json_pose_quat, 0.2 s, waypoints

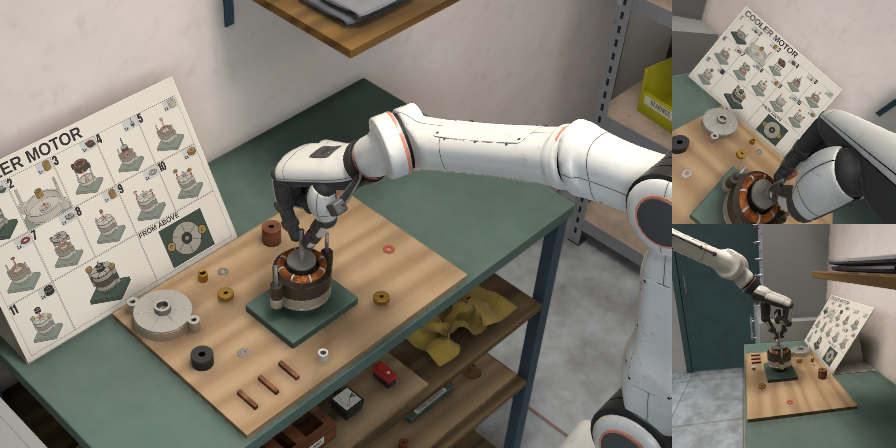R 647 -12 174, 9 0 -100, 100 0 9, 0, tips 22 53 176, 24 76 178, 9 64 89, -14 61 80, -31 60 72. Camera -165 944 1325, 46 -59 -67, -78 -63 2
{"arm": {"position": [0.647, -0.012, 0.174], "rotation": [0.034, 0.706, 0.707, 0.032], "gripper": 0.000, "thumb": [0.022, 0.053, 0.176], "index": [0.024, 0.076, 0.178], "middle": [0.009, 0.064, 0.089], "ring": [-0.014, 0.061, 0.080], "little": [-0.031, 0.060, 0.072]}}

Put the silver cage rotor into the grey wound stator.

{"arm": {"position": [0.646, -0.013, 0.166], "rotation": [0.035, 0.706, 0.707, 0.032], "thumb": [0.025, 0.074, 0.169], "index": [0.027, 0.055, 0.169], "ring": [-0.015, 0.061, 0.079]}}
